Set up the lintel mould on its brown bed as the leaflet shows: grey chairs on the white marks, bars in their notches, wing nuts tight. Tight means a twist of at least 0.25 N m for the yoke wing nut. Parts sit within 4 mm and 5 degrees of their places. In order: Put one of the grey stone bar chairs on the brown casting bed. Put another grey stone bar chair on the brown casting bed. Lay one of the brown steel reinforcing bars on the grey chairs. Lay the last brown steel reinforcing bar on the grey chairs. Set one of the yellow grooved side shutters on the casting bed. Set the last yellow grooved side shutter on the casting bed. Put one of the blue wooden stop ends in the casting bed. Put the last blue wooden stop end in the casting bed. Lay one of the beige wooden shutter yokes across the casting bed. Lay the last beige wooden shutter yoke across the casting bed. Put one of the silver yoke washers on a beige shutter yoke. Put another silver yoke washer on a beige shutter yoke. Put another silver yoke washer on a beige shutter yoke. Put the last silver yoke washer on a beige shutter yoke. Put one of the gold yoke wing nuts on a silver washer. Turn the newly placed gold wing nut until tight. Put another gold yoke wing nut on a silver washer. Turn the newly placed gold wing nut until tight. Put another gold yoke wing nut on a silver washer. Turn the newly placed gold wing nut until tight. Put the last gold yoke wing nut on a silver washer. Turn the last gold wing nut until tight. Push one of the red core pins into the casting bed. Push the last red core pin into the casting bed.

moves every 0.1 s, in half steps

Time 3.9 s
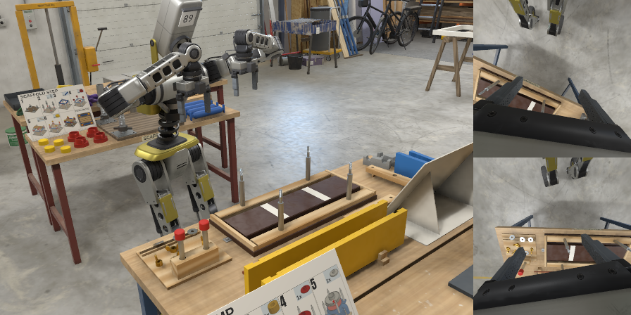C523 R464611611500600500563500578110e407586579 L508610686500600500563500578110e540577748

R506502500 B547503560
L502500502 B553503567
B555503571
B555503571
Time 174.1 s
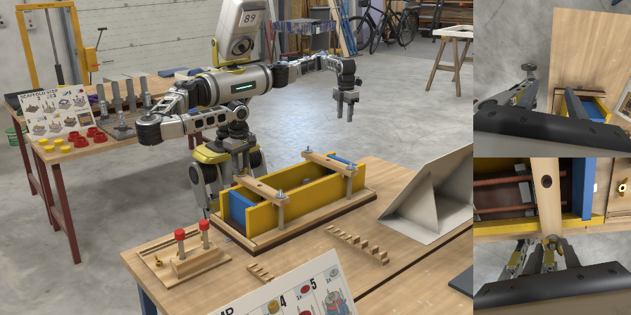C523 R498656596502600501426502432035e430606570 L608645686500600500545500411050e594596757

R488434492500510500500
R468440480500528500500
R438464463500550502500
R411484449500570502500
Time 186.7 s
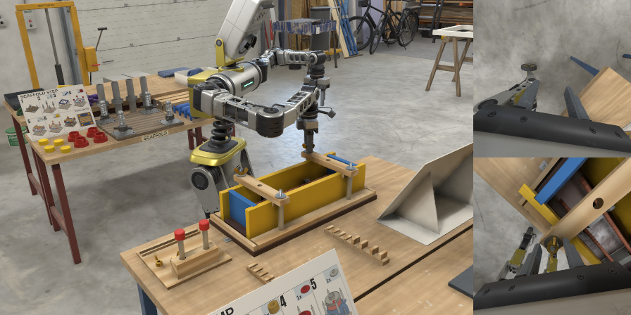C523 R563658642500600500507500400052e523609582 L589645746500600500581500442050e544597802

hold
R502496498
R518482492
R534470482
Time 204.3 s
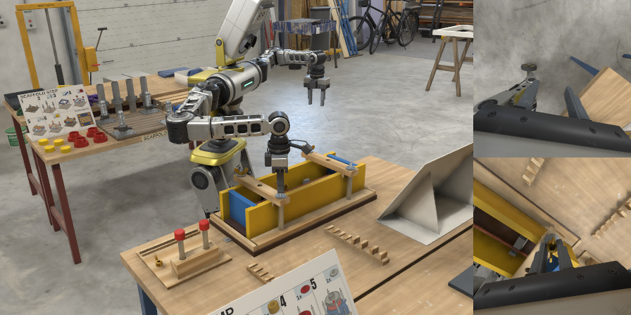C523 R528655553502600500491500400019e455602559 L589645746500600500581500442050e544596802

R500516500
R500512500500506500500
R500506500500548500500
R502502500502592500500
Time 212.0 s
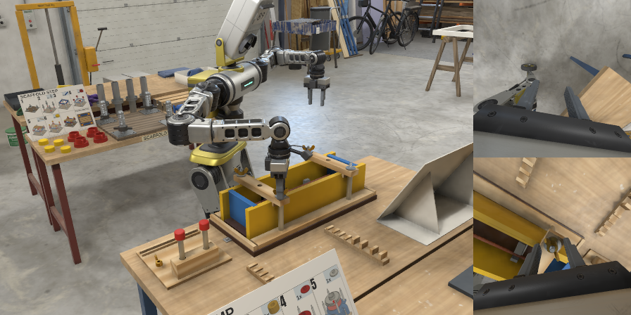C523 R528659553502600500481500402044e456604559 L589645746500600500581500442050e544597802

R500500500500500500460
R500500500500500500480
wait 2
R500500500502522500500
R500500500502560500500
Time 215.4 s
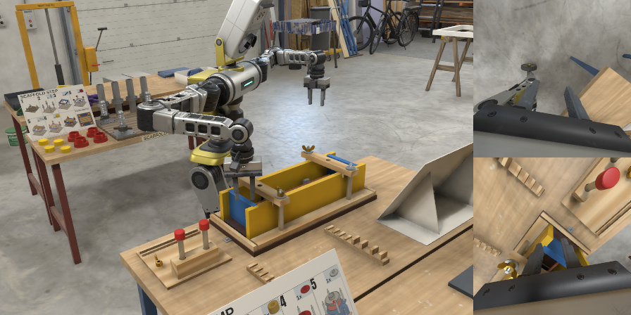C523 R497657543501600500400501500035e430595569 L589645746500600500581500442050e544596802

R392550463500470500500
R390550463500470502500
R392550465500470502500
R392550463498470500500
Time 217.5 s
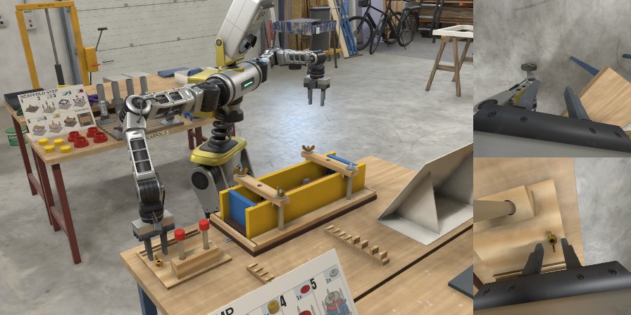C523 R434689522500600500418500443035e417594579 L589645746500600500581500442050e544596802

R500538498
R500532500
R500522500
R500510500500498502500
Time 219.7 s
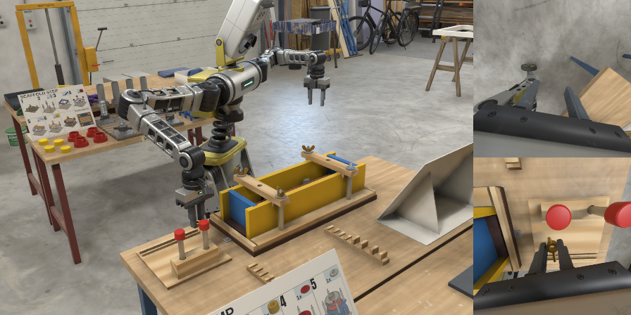C523 R467671537499600499432499427020e416589581 L589645746500600500581500442050e544596802

R615454556502478500500
R615454556500480500500
R615454554500480500500
R613454555502478500500
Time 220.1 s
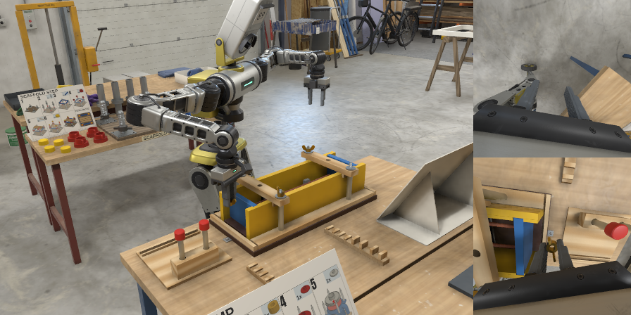C523 R492661549499600499444499417020e425593573 L589645746500600500581500442050e544596802

R613454557502478500500
R615454556500478500500
R617464556500478500500
R619474556500478498500
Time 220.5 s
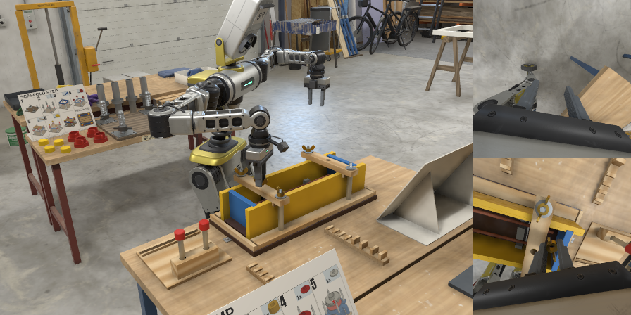C523 R516652561499600499459499409020e445600562 L589645746500600500581500442050e544596802

R619488558500478498500e624520472
R621496560500476500500e630518484
R621500558500476500500e636520498
R621504560500478500500e630516510
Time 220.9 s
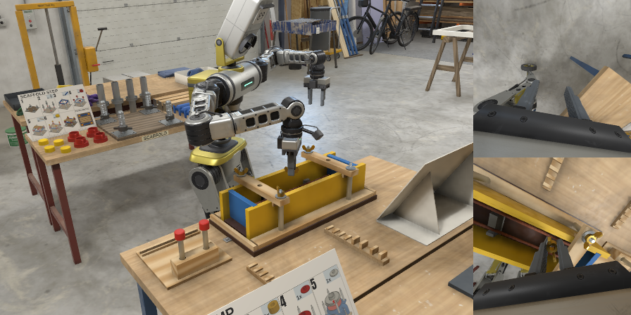C523 R539650572499600499474499404020e473605558 L589644746501600500581499442050e544596802

R621504560500478498500
R623502560500476498500
R623504558500476498500
R621504558500478498500
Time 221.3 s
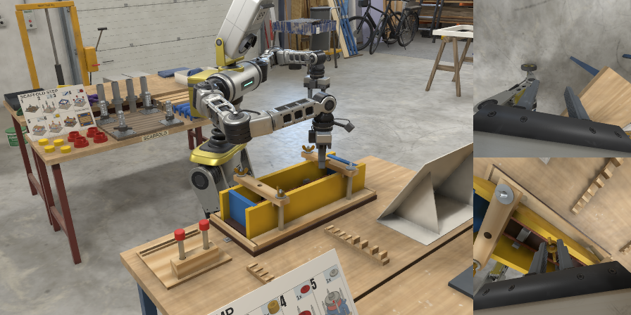C523 R565651585499600500490499400020e501606565 L589645746500600500581500442050e544596802

R615504554498478498500
R607504551498478498500
R583506539500484498500
R552508525500490498500
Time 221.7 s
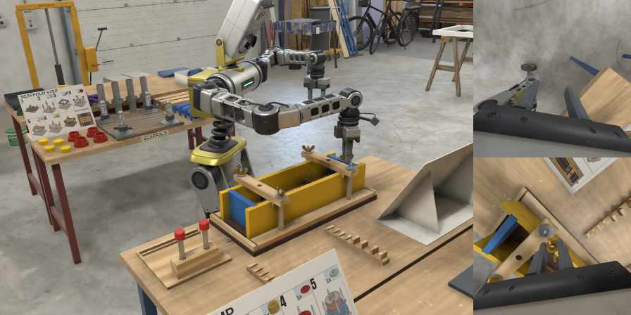C523 R591652597499600499507499400020e522605580 L589645746500600500581500442050e544596802

R526506508
hold
hold
hold
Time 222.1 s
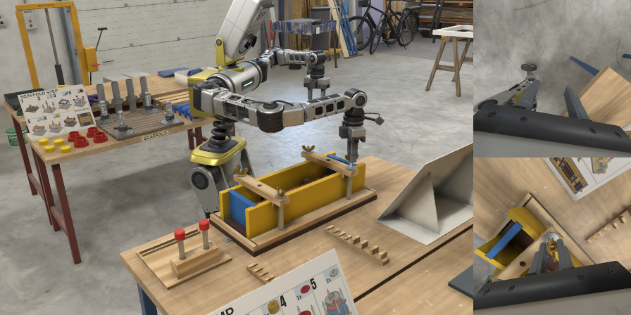C523 R594652598500600499509499400020e524605582 L589645746500600500581500442050e544596802

R500500500
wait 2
R498504502
R498508502500500498500
R498512502
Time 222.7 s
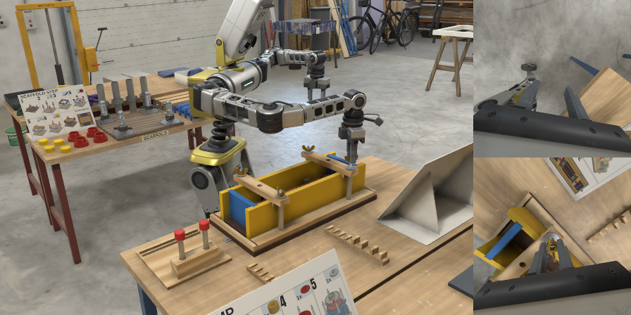C523 R594654599501600499509499400020e524605582 L589645746500600500581500442050e544596802

R500512502
hold
hold
hold
R500508500
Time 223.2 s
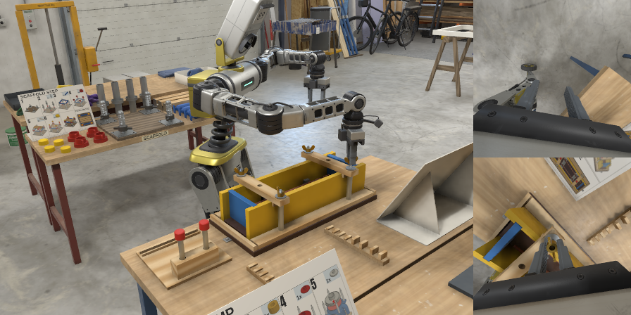C523 R594655599501600499509499400020e524606582 L589645746500600500581500442050e544596802

R500514500
R500516500
R500512500500508498500
R500506500502548498500
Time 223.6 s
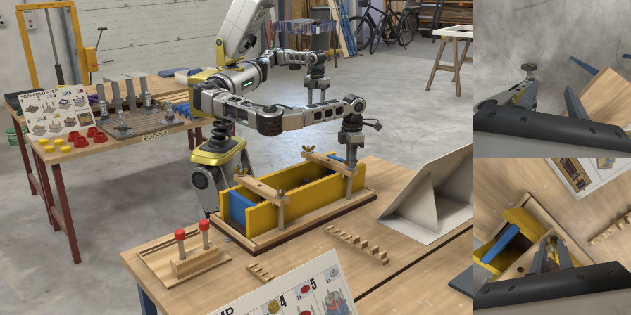C523 R594658599501600499507499400020e523607582 L589645746500600500581500442050e544596802

R500504500502592498500
R500504500502614500500
R500502500502610500500
R502502502502570500500
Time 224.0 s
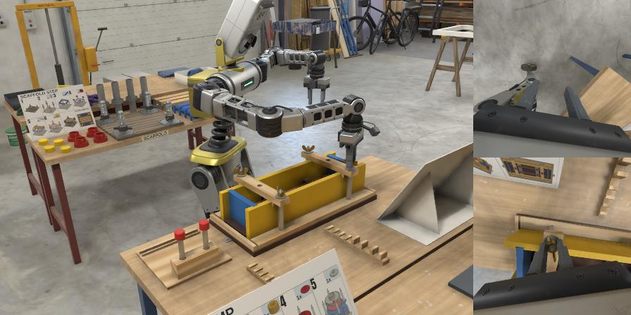C523 R594658599501600499445500416020e523609582 L589645746500600500581499442050e544596802

hold
R502502502500504498500
hold
hold
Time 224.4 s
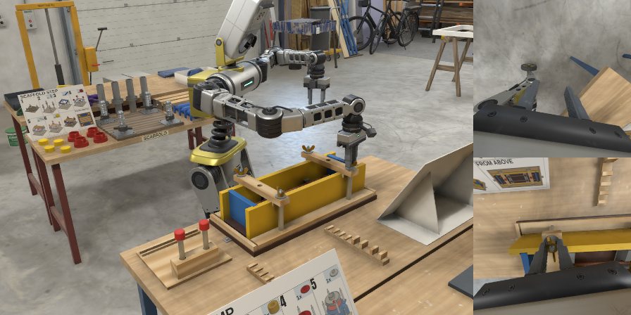C523 R594658599501600499429500430020e523609582 L589645746500600500581500442050e544596802

R502502502500498500532
hold
R500502500
hold
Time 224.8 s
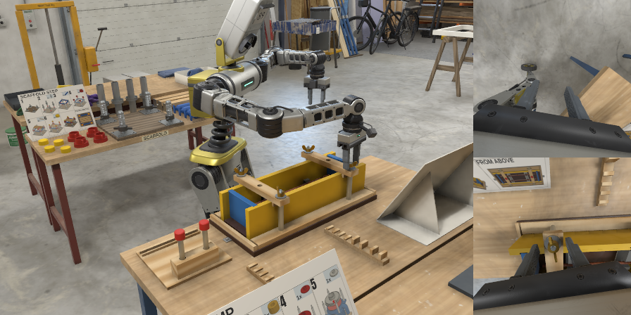C523 R594658599501600499429500429052e523609582 L589645746500600500581500442050e544596802

R498498502
R494484518
R490472534
R495478548500496500500
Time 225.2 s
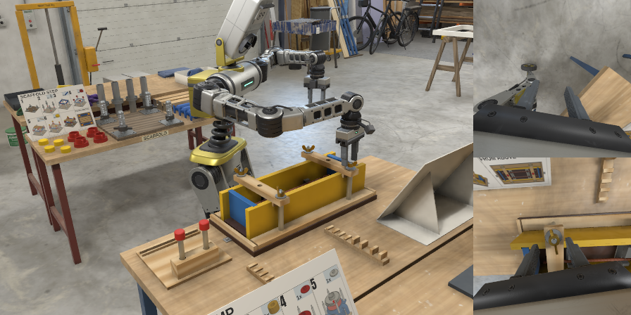C523 R593655603502600499429500429052e523608582 L589645746500600500581500442050e544596802

R505494554500490500500
R525502542500488500500
R544500523502486500500
R558498495502486500500
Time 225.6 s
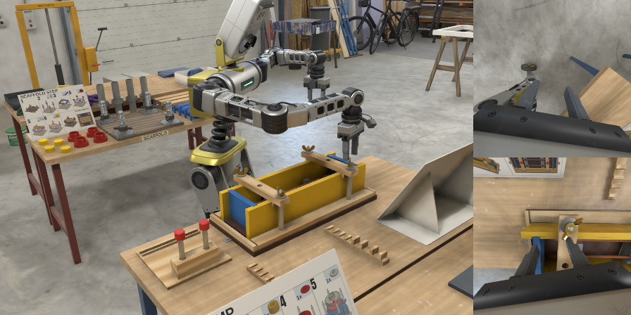C523 R597654611501600499435500424053e529607588 L589644746500600500581500442050e544596802

R558498467500488500500
R535500452500488500500
R507500446500486498500
R475500454498488498500
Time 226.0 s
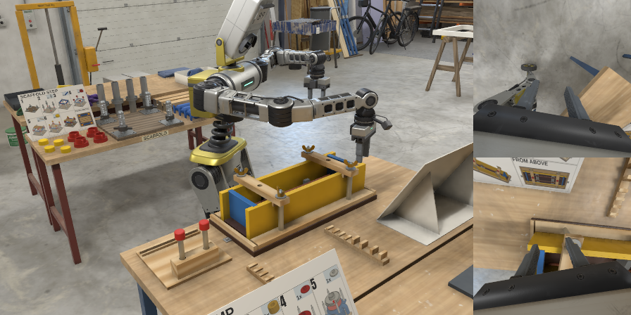C523 R605654603501600500443500418052e533604594 L589645746500600500581500442050e544596802

R454502473498488498500
R438502501498488500500
R432502527500488502500
R449504547500488502500
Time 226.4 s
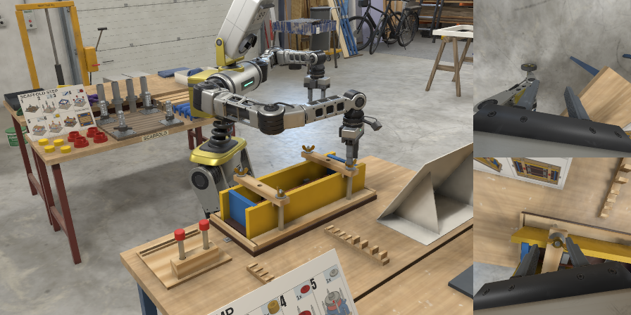C523 R593654602502600499451500413052e524607582 L589645746500600500581500442050e544596802

R477502554500488500500
R511500550500488502500
R536500536500488502500
R556500511500486500500
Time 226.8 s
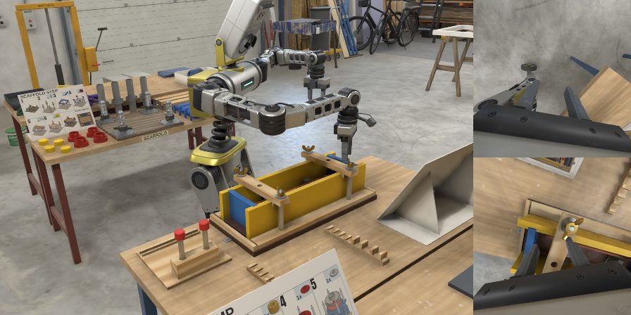C523 R594655611501600499459499409052e527607586 L589644746500600500581500442050e544596802

R564500483500486500500
R548498463500488500500
R521498452500488498500
R487500450500488498500
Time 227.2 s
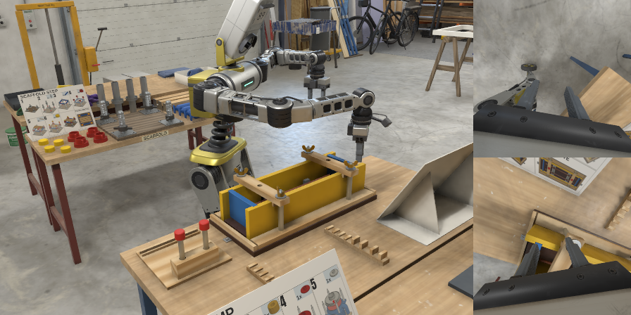C523 R603654606501600499468500405052e532605593 L589645746500600500581500442050e544596802

R461502461500488498500
R440502483500488500500
R428502507498488500500
R438502531498488502500
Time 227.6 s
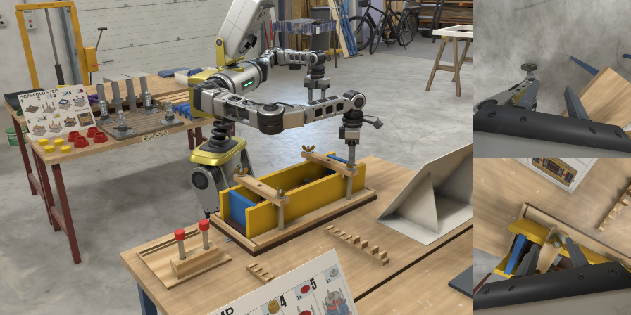C523 R593654602502600499477499403052e523606581 L589645746500600500581500442050e544596802

R463502548500488502500
R497502552502488502500
R525502546502488502500
R550500525500488500500
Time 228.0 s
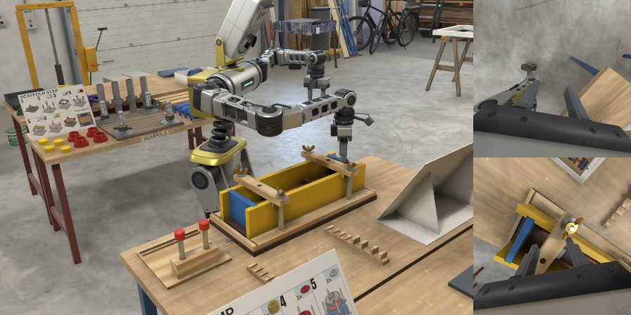C523 R589655610501600499484499401053e524607583 L589645746500600500581500442050e544596802

R566498503500486500500
R558498477500486500500
R535500460500488498500
R501500450500488498500
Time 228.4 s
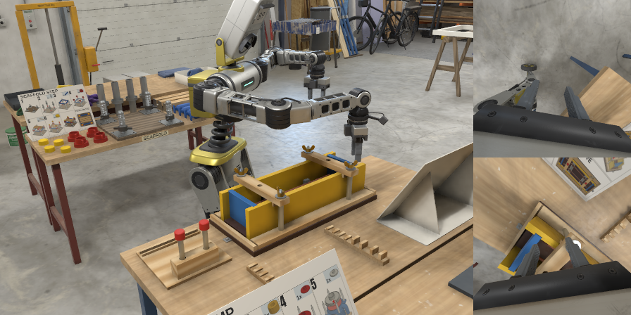C523 R601655608501600499495499400052e531605591 L589645746500600500581500442050e544596802

R473500452500488498500
R448500467500488500500
R430502487500488500500
R432502513498488500500
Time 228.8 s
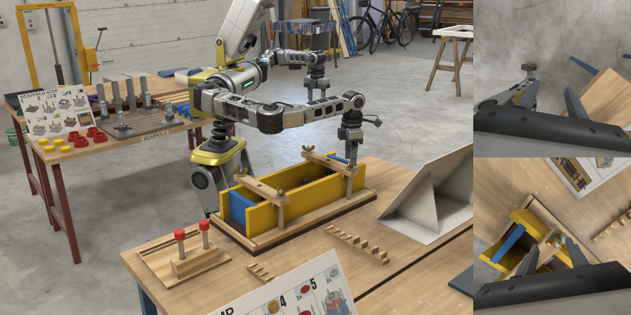C523 R594655601502600500503500400052e522606580 L589645746500600500581500442050e544596802

R448502535500488502500
R483502548500488502500
R513502550500488502500
R543500539500486500500
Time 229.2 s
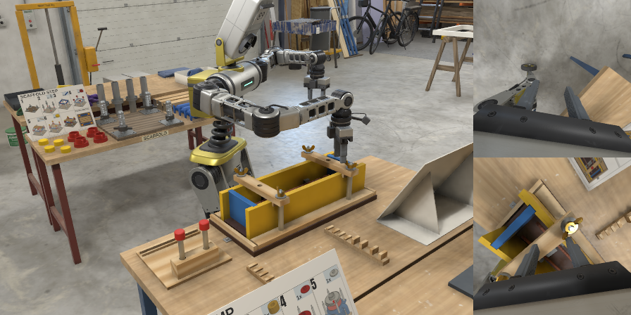C523 R587655609501600499513499401052e521607580 L589644746500600500581500442050e544596802

R562498521500488500500
R562498495500488500500
R546500471500486500500
R515500452500488498500
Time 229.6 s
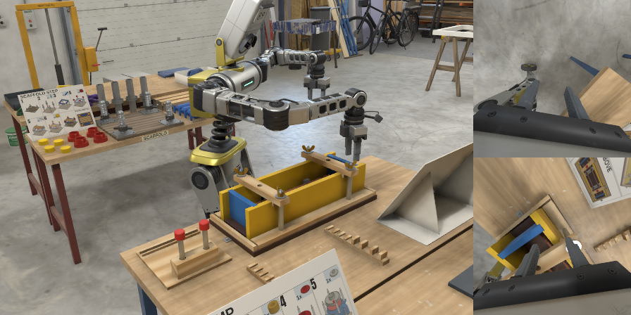C523 R598655610500600499523499403052e529605589 L589645746500600500581500442050e544596802

R487500446500488498500
R457500453500488498500
R436500469498488500500
R438502491
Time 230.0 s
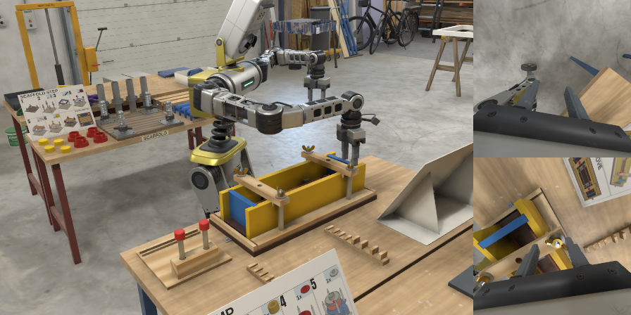C523 R592655601502600499532499405052e521606580 L589645746500600500581500442050e544596802

R456502509
R494504502
R526508486
R540516483
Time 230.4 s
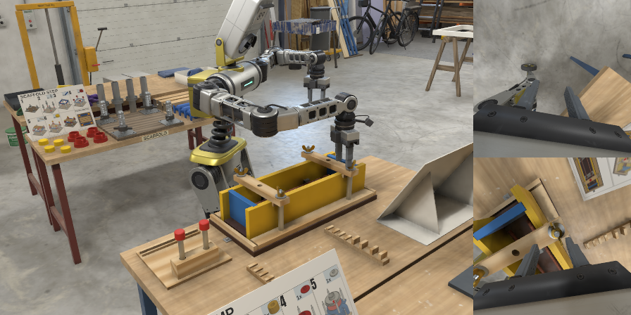C523 R589656600501600499532498405052e520606578 L589645746500600500581500442050e544596802

R536520494
R520514500
hold
hold
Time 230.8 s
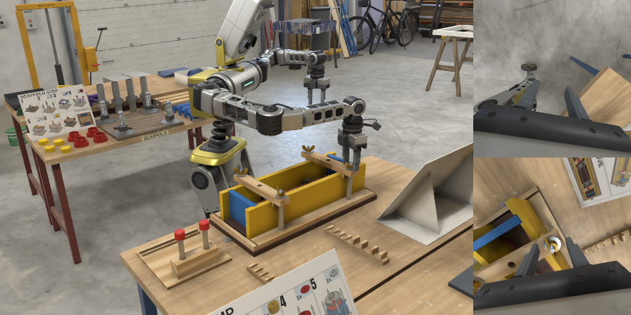C523 R594659599501600499532499405052e523607582 L589645746500600500581500442050e544596802

R500500500
R500500500500500500460
R500500500500500500460
R500500500500500500460
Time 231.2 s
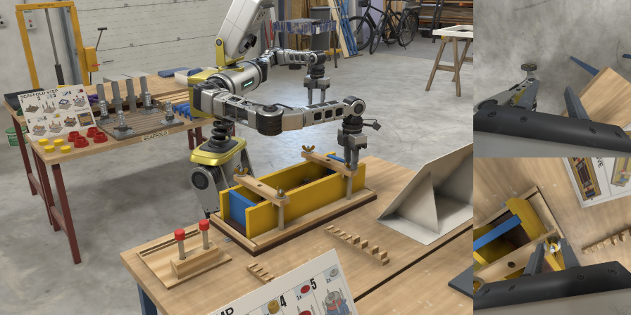C523 R594659599501600499532499405020e523607582 L589645746500600500581500442050e544596802

R500500500500500500480
R500500500500506500500
R500500500502540498500
R500500500502576498500
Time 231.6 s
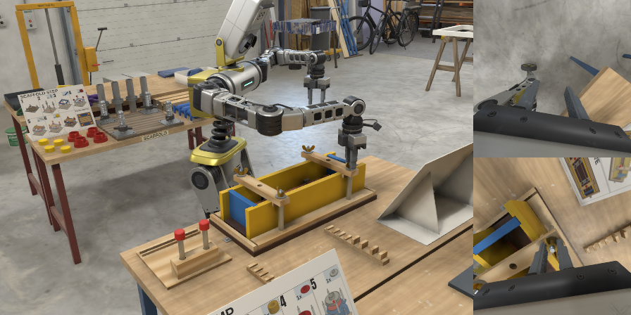C523 R594659599501600499527499404019e523607582 L589645746500600500581500442050e544596802

R500500500502594498500
R500500500500598500500
R500500500502598500500
R500502502502598500500
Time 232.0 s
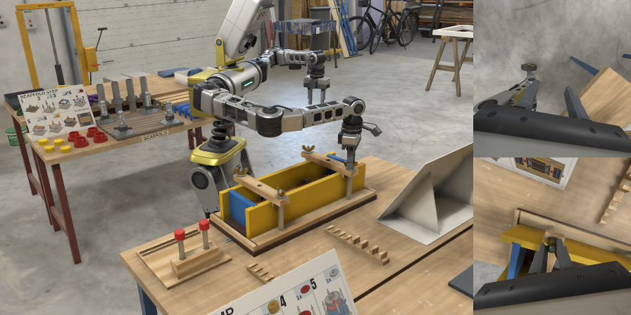C523 R594659599501600499460500408019e523608582 L589645746500600500581500442050e544596802

R500502502502600498500
R500502502502598498500
R500500502502584500500
R502500500502564500500
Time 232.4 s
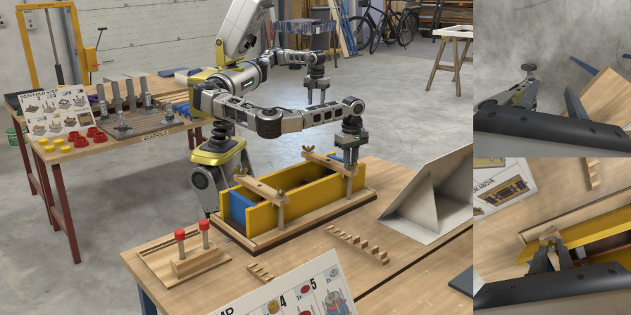C523 R594659599501600499408501462020e523609582 L589645746500600500581500442050e544596802

R502500500500538500500
hold
hold
hold
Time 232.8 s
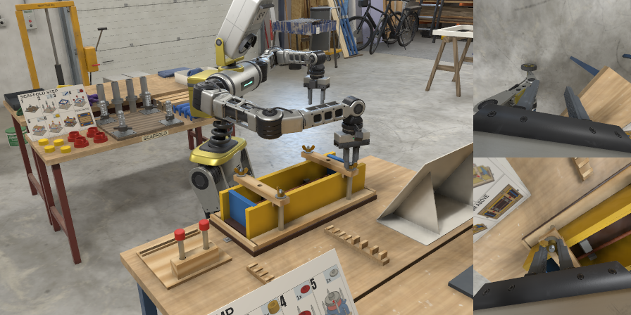C523 R594659599501600499403501476020e523610582 L589645746500600500581500442050e544596802

R502500500500504500515
hold
hold
hold
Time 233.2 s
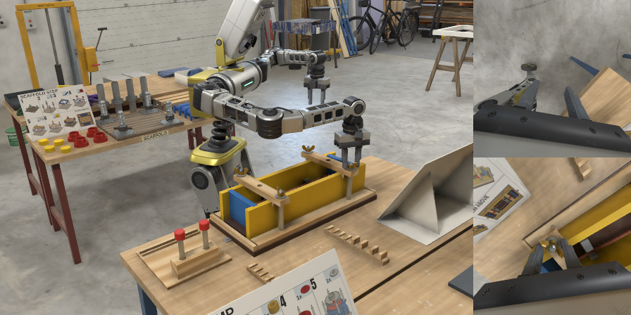C523 R594659599501600499402501478035e523610582 L589645746500600500581500442050e544596802

R498490500
R500472500
R496452496500500500513
R490436492
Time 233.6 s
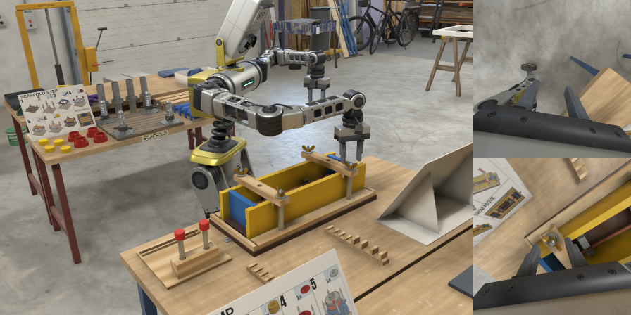C523 R593652598501600499402501478048e523607582 L589645746500600500581500442050e544596802

R472440482
R448462467
R421488449500502500500
R403504437
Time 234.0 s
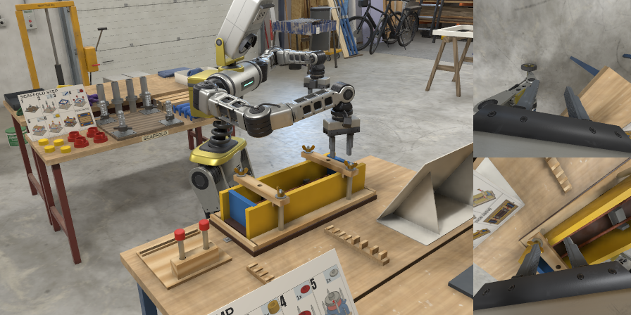C523 R583645592501600499402501479048e514604573 L589645746500600500581500442050e544596802

R395508433502504500500
R393510433502504502500
R393510433
R391512431500502502500
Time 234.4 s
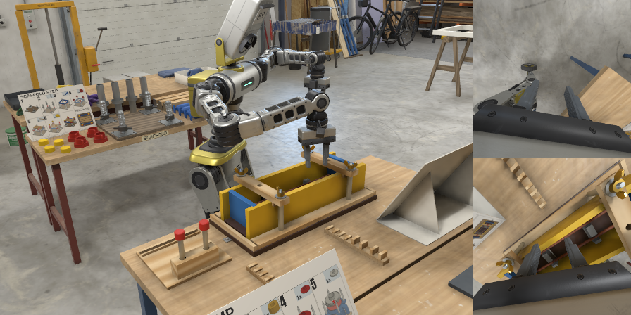C523 R557647576502600499402501481048e490606561 L589645746500600500581500442050e544596802

R391512431500504502500
R393510431
R393510431502502502500
R393510431
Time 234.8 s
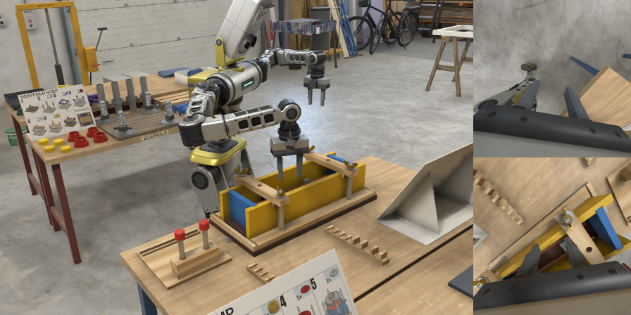C523 R534649561501600500401501483048e465605558 L589645746500600500581500442050e544596802

R393510433500504502500
R393510433
R393512431500504500500
R393512431
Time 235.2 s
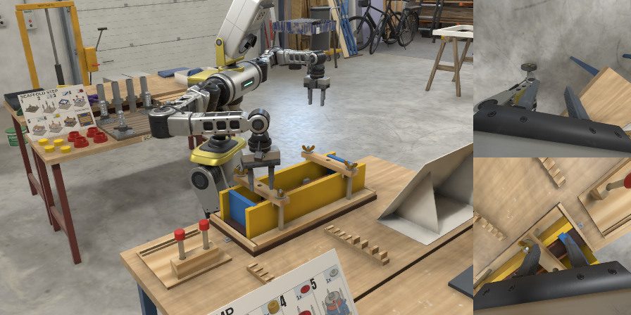C523 R513651549501600500401501485048e442599563 L589645746500600500581500442050e544596802

R393512431500504502500
R393514431
R393514433500502500500
R393512433500504500500
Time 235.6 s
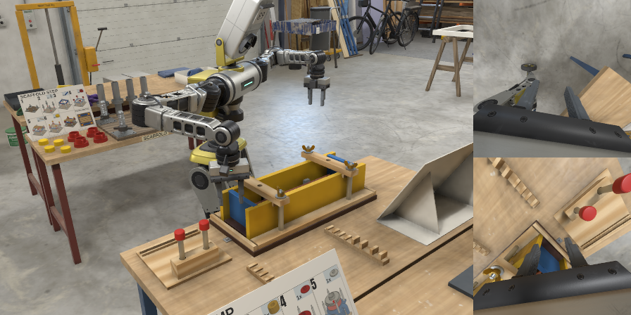C523 R490654534501600500401501487048e428592571 L589645746500600500581500442050e544596802

R393512431e466490524
R393514431500502502500
R397514435500502500500
R403512439500504500500
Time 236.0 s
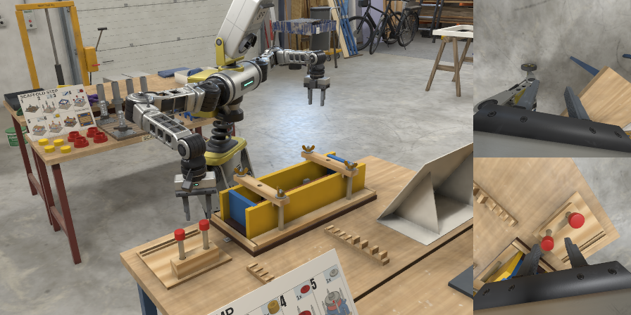C523 R467657520501600501401501490048e422590575 L589645746500600500581500442050e544596802

R419510449
R444508463
R468504478500500502500
R488500492
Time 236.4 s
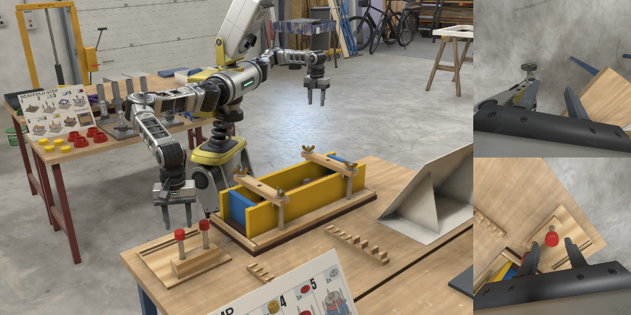C523 R454659512500600501400501491048e423590575 L589645746500600500581500442050e544596802

hold
hold
R500500500
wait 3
R502518498498500500500
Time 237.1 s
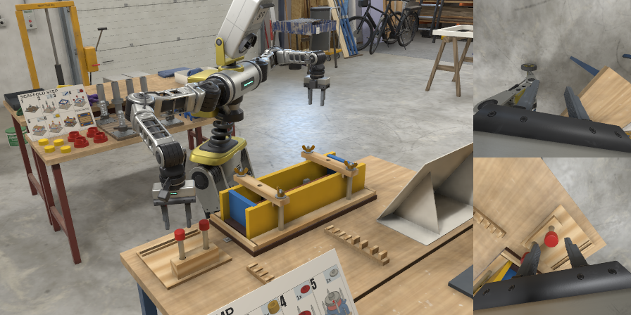C523 R453659511500600501400500491048e423590575 L589645746500600500581500442050e544596802

R502536498
R502542498
R502532498
R502518500
